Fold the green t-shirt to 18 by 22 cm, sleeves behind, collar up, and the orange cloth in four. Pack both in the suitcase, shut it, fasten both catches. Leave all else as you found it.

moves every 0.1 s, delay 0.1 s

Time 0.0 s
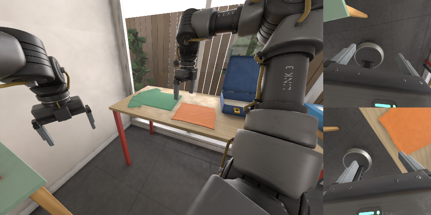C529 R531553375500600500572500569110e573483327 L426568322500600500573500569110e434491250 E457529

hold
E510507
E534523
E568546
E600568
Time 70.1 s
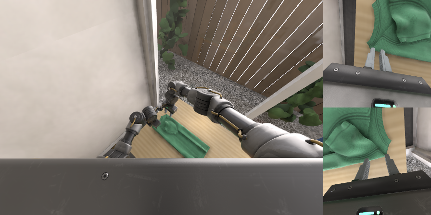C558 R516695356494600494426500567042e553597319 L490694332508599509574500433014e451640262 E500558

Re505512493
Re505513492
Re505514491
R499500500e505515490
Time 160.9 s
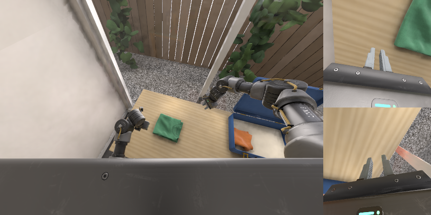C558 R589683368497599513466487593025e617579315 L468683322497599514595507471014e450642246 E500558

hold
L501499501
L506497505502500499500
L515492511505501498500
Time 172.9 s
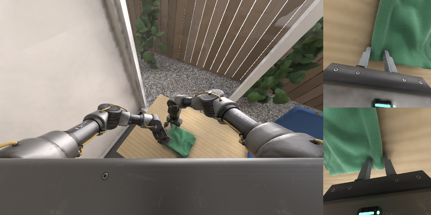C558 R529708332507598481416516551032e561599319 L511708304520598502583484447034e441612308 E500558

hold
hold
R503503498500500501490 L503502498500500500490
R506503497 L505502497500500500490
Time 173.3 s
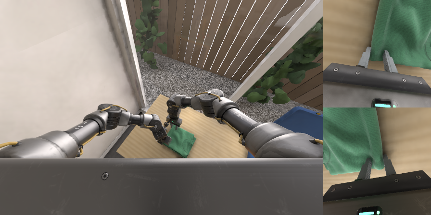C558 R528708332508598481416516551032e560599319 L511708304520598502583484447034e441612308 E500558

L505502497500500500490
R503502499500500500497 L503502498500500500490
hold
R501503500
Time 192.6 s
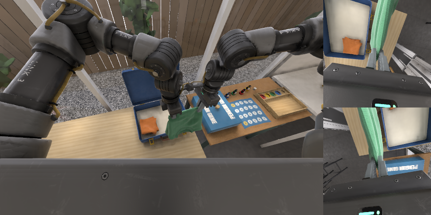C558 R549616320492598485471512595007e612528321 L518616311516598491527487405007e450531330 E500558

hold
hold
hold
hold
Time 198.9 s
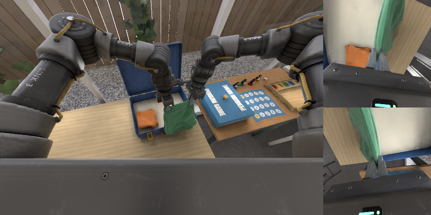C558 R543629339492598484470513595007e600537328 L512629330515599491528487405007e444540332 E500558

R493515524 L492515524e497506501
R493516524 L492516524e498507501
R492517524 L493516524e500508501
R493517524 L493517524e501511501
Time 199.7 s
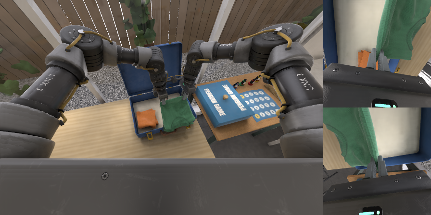C558 R537642357492598484470513595007e585546332 L506642348515599491528487405007e444547332 E500558

R494519520502500500500 L494520519
R494520519 L494519519501500500500
R494520517 L494520517
R495520516501500500500 L495520516502500500500
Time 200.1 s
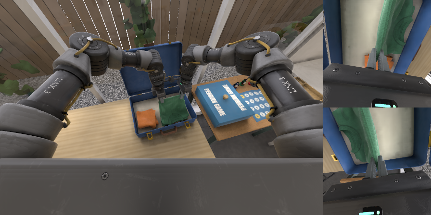C558 R535649365492599485470512595007e577552333 L504649356515599492528488405007e446552332 E500558

R495519515502500500500 L495520514
R496519513 L496519512
R496519511 L497518511501499501500
R497518510501500500500 L497518510
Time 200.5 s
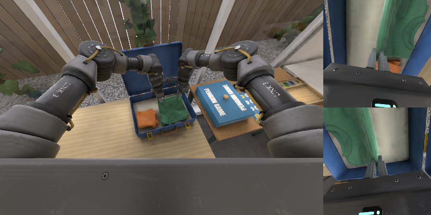C558 R533656371491599486471511595007e569558333 L502657361515599493528489405007e449558331 E500558

R497517509 L497517509
R498516507501500500500 L497516507501500500500
R498515506 L497515506
R499514505501500500500 L498513505501500500500
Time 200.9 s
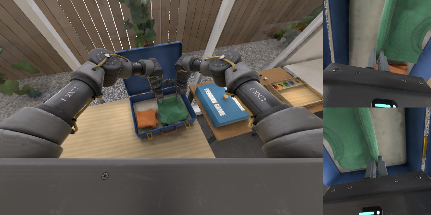C558 R532663374491599487471510595007e561565332 L500663365514599494528490405007e453563330 E500558

R499511505 L499511504
R499507503501500500500 L499506503
L500503501501500500500
R500500500 L500500500
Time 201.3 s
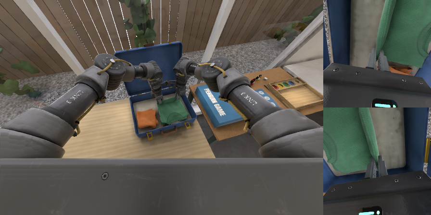C558 R531668376491599488471509595007e556570330 L500668367514599494528491405007e455567329 E500558

hold
hold
R499502504502500501517 L499502504502500501517
R498503507503500501500 L498504507503500501500
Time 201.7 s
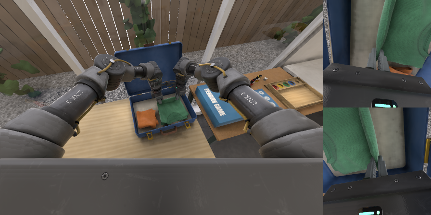C558 R531668376491599488471509595007e556570331 L500668367514599495528491404007e455567329 E500558

R498503506503500501500 L498503506503499501500
R499501503 L499501503
hold
hold
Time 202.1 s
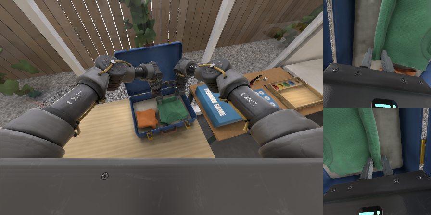C558 R531669378490599491471505596024e557570330 L499669369513599498529494404024e455567329 E500558

hold
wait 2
R498500505503500501521 L498500505503500501521
R497500509505500501500 L497500509505500502500
R498500508505500501500 L498499508505500501500
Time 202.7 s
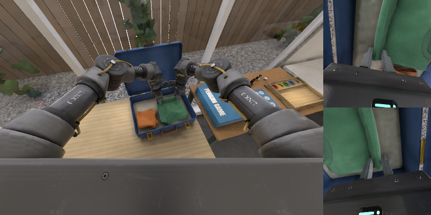C558 R530669378489599492471504596024e557570331 L499669369513599499529496404024e455567329 E500558

hold
hold
hold
hold
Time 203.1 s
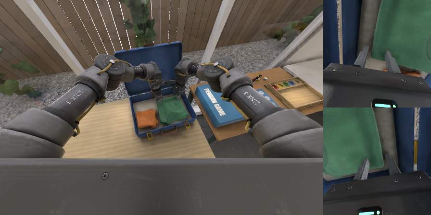C558 R530669380488599497471500596045e559570331 L499669371512599504529500404045e454567329 E500558

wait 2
R500498500e499496500 L500499500e503496500
R500493500e499491500 L500494500e503491500
R500485500e499484500 L500486500e502485500
R500478499e500479500 L500478499e500479500
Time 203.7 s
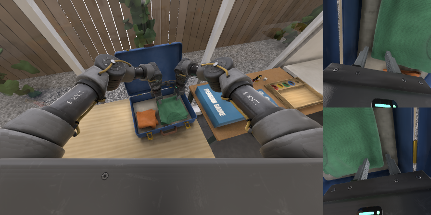C558 R530669380489599497471500596045e559569331 L499669371512599504529500404045e455566329 E500558

R500472499e502473501 L499471499e499473501
R500467499e504468502 L500467499e498469501
R500468500e503469502 L500468500e499470501
R500472500e500473501 L500473500e500473500
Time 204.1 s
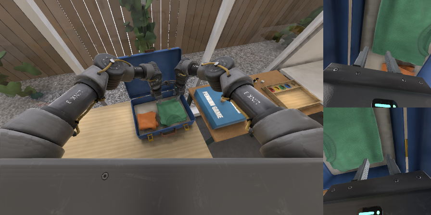C558 R530668380489599497471500596045e560569331 L499668371512599504529500404045e454566330 E500558

R500476500e499476500 L500475500e501475500
R500476500e500475500 L500475500e501476500
R500475500e500475500 L500475500e501476500
R500475499e500475500 L500475500e501475500
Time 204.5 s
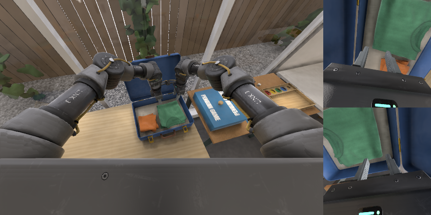C558 R530668380489599497471500596045e560567331 L499668371512599504529500404045e454565330 E500558

R500476499e499476500 L500476499e501476500
R500479500e497479499 L500479499e502478499
R500485500e496485498 L500486499e503485499
Re498493499 L500493500
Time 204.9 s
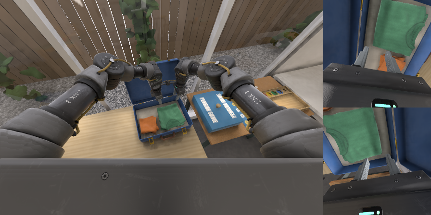C558 R530668381489599497471500596045e559569331 L499668371512599504529500404045e454566330 E500558

hold
hold
hold
hold
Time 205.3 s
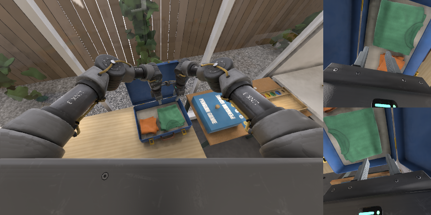C558 R530669380489599497471500596045e559570331 L499669371512599504529500404045e455567329 E500558

R500500499500500500491 L500500499500500500495
R500502497 L500503499
R501506494 L500506498500500499500
R503512489500500499500 L502512497500500498500
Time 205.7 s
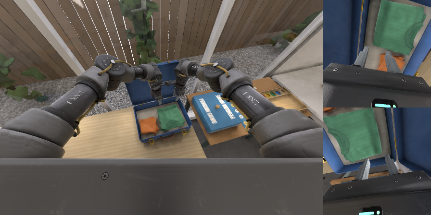C558 R530670380489599497471500596036e559570331 L499670371512599504529500404043e455567329 E500558

R504517484500500498500 L503517496501500497500
R505523478501500498500 L504522494501500496500
R506526475501500497500 L504526493501500495500
R507530471501500497500 L504529492501500494500
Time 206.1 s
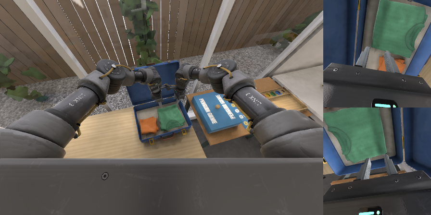C558 R531676375490600497471500596036e564572331 L500676370515599504529500404040e454572328 E500558

R506531470501500497500 L504531492502500494500
R507532469501500497500 L504532492502500494500
R506532468501500497500 L505532491501500494500
R507531470501500497500 L505530492501500494500
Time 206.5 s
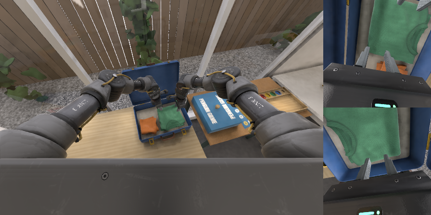C558 R534688363494600498471500596036e570579329 L501688367523597506529499404040e452582325 E500558

R506529472500500497500 L505528492501500494500
R506526476500500498500 L504525493502500495500
R505522479500500498500 L503521495501500496500
R504516485 L502515497501500497500
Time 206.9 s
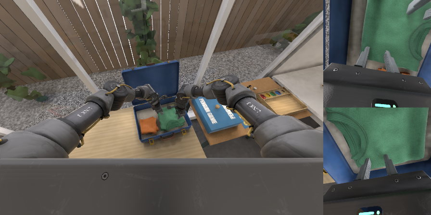C558 R536699353498600499471500596036e572586326 L503699364530595507529498404040e452592321 E500558

R502511489501500499500 L502510497
L501505498501500499500
hold
R500500499
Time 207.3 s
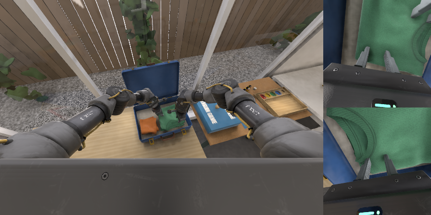C558 R537704348500600500471500596036e573590324 L504703362533594508529498404040e453596319 E500558

hold
hold
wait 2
L500501500
R500500500
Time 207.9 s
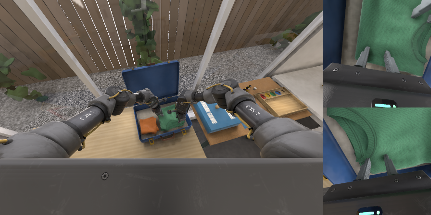C558 R537704348500600500471500596036e573590324 L504703362533594508529498404040e453596319 E500558

R501500501 L501501500
R503500501 L503500500
R507500502 L506500501
R509500502 L508500502
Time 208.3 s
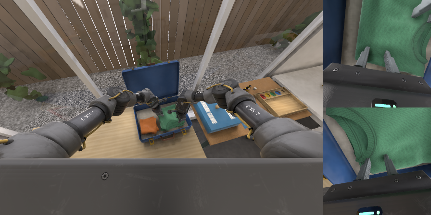C558 R538704348500600500471500596036e574590324 L504704363533594508529498404040e454596318 E500558

R511500503 L509500503
R512500503 L509501502
R513500503 L509501502
R511500503 L509500502
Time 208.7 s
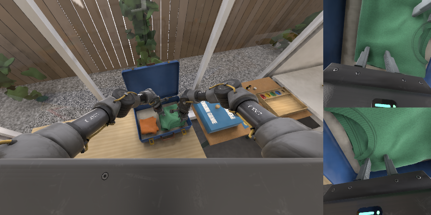C558 R543704350499600500471500596036e577589324 L508704364533594508529498404040e460598316 E500558

R508500502 L507499502
R506500502 L505499501
L502500501
hold
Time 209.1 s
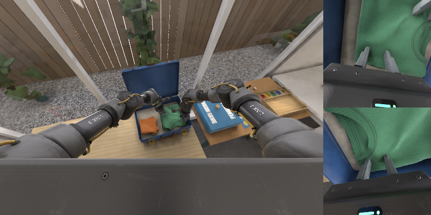C558 R545704350499600500471500596036e578589324 L510704364533594508529498404040e463598315 E500558

hold
hold
hold
R500496500 L500493499500500501510
R500491500 L499486499
